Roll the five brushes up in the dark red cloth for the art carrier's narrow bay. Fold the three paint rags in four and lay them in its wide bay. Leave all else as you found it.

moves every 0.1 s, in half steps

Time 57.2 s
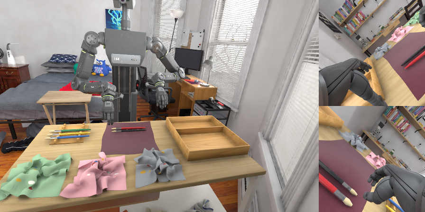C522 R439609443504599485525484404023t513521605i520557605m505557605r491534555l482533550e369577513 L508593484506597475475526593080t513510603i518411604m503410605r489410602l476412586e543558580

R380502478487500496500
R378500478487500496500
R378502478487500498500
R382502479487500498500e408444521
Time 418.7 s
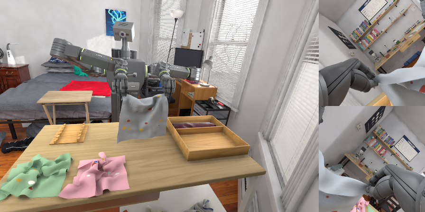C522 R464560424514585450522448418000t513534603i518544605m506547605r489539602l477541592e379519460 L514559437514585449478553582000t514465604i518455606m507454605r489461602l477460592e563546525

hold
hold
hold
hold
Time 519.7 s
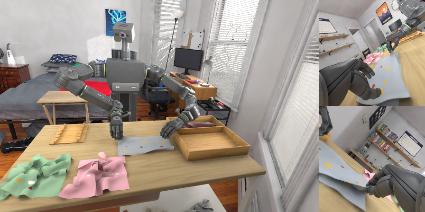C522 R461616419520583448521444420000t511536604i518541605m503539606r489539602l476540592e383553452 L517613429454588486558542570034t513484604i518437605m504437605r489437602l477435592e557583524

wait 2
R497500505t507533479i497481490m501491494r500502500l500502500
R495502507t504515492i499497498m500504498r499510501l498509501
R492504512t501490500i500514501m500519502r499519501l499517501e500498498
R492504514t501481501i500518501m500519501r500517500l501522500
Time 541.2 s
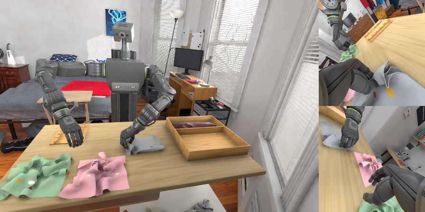C522 R420607391506600496581493442028t513519604i518560605m503560605r489560602l477562592e353546461 L471621412499600500597501525000t513469604i518456606m501457605r489460603l477460592e518574485

hold
L503500504m503511494
L503494504i498526486
L503486504500498500500
L503478504
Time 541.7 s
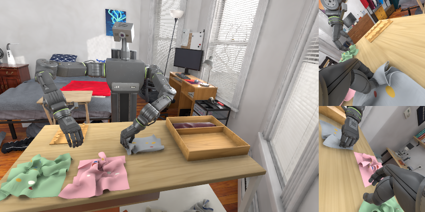C522 R420607391506600497581493442028t513519604i518560605m503560605r489560602l477562592e353546461 L471620412499600500597501526000t514469604i518455606m504457605r489461603l477460592e518574486

L505470505
L505464505498498502500
L509460506499498504500
L513458506497496507500
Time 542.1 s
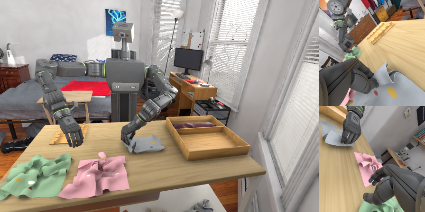C522 R420607391506600496581493442028t513519604i518560605m503560605r489560602l477562592e353546462 L472615412498600500596502527000t514469604i518455606m505457605r489461603l477460592e521572486

L518454507498496509500
L520450509498494509500
L526444509498492511500
L530436511496488513500
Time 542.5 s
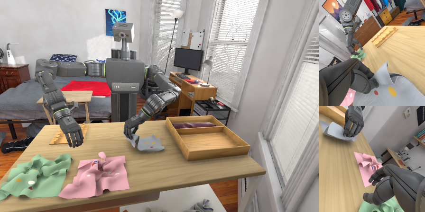C522 R420607391506600496581493442028t513519604i518560605m503560605r489560602l477562592e353546462 L475606413493600498595507530000t514469604i518455606m505457605r489461603l477460592e526571488

L539430513496484513500
L541428515494480513500e556482530
L539436515496482513500
L531450513496486511500
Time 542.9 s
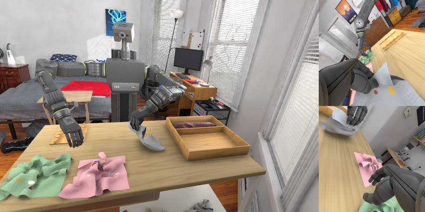C522 R420607391506600496581493442028t513519604i518560605m503560605r489560602l477562592e353546462 L481595415486599494591515539000t514469604i518455606m505457605r489461603l477460592e535568492

L520470509
L511484504498496502500
hold
L500498502500498500500
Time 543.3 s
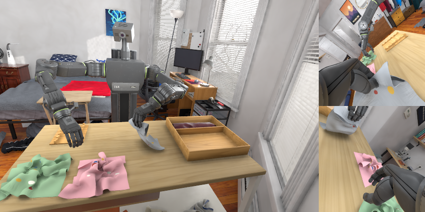C522 R420607391506600496581493442028t513519604i518560605m503560605r489560602l477562592e353546462 L483593415484599493589517541000t514469604i518455606m505457605r489461603l477460592e537567494

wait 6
L500500502
hold
hold
L505488503498496502500
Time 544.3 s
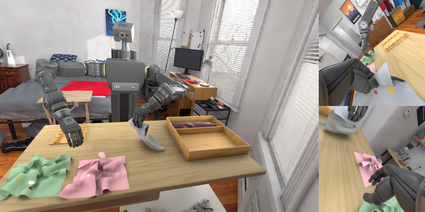C522 R420607391506600496581493442028t513519604i518560605m503560605r489560602l477562592e353546462 L483593415484599493589517542000t514469604i518455606m505457605r489461603l477460592e537568494

L513476504498490502500
L523456506497480507500
L534440506496474509500
L540426507494466511500
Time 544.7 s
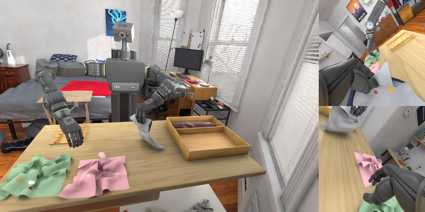C522 R420607391506600496581493442028t513519604i518560605m503560605r489560602l477562592e353546462 L486586416482598489583521551000t514469604i518455606m505457605r489461603l477460592e541566497

L544420506492462510500
L544422506492462510500
L542428504491462508500e536466530
L539430503491464508500
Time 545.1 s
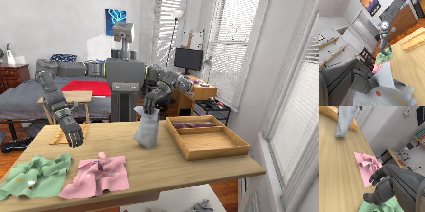C522 R420607391506600496581493442028t513519604i518560605m503560605r489560602l477562592e353546462 L493574416480596481569528567000t514469604i518455606m505457605r489461603l477460592e548562502

L539434501493462507500
L538434499493462507500
L538436497491460508500
L538438497491460506500
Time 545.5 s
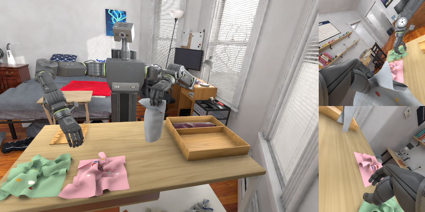C522 R420607391506600496581493442028t513519604i518560605m503560605r489560602l477562592e353546461 L500563415481594473552533579000t514468604i518455606m505457605r489461603l477460592e552557506

L538442497491460504500
L538446497493460503500
L536452497494460503500
L538460497496460501500
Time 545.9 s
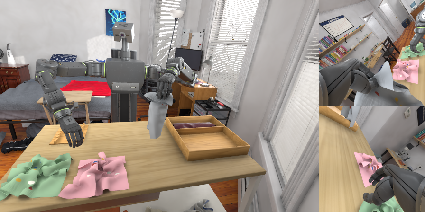C522 R420607391506600496581493442028t513519604i518560605m503560605r489560602l477562592e353546462 L506555414487593465532537587000t513468604i518455606m505457605r489461603l477460592e554553509

L538466497498460500500
L540470499500458500500
L542472498500456500500
L544474498500454500500
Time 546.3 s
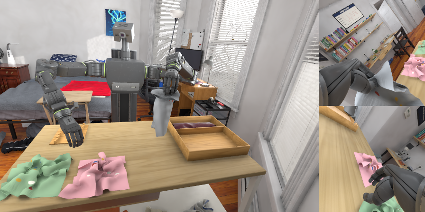C522 R420607391506600496581493442028t513519604i518560605m503560605r489560602l477562592e353546461 L513550413495593463511537592000t513468604i518455606m505456605r489460603l477460592e554549509

L544476498500454498500e493476493
L540478499500458498500e493476493
L536482499500462498500e493476495
L529486501500470500500e493482493
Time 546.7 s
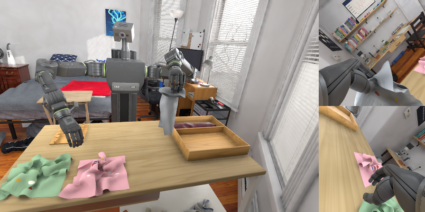C522 R420607391506600496581493442028t513519604i518560605m503560605r489560602l477562592e353546462 L520547412504593463489537592000t513468604i518455606m505456605r489460603l477460592e554545509

L521490502500478500500e495486497
L513494502e498488500
Le498492498
hold
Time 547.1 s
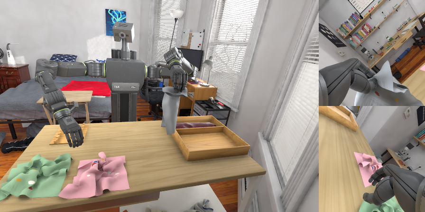C522 R420607391506600496581493442028t513519604i518560605m503560605r489560602l477562592e353546462 L522546412507593463482537591000t513468604i518455606m505456605r489460603l477460592e553543509

hold
hold
hold
hold
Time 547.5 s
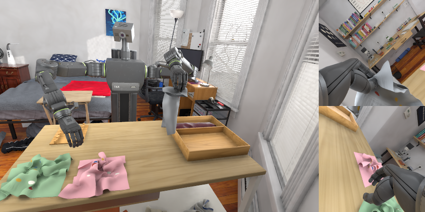C522 R420607391506600496581493442028t513519604i518560605m503560605r489560602l477562592e353546462 L522546412507593464482537591000t513468604i518455606m505456605r489460603l477460592e553543509

hold
hold
hold
hold
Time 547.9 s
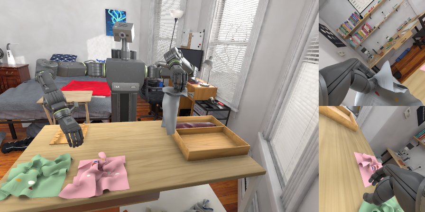C522 R420607391506600496581493442028t513519604i518560605m503560605r489560602l477562592e353546462 L522546412507593464483537591000t513468604i518455606m505456605r489460603l477460592e553543509

hold
hold
hold
hold
hold
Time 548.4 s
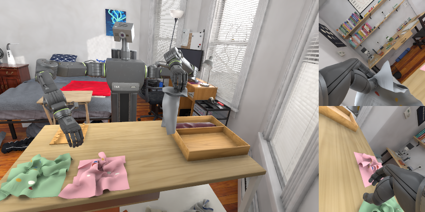C522 R420607391506600496581493442028t513519604i518560605m503560605r489560602l477562592e353546462 L522546412507593464483537591000t513468604i518455606m505456605r489460603l477460592e553543509

R500496502
R500490502e504494497 L500500502e500498498
R500482502e504486497 Le500494498
R500474502e504476497 Le502488502
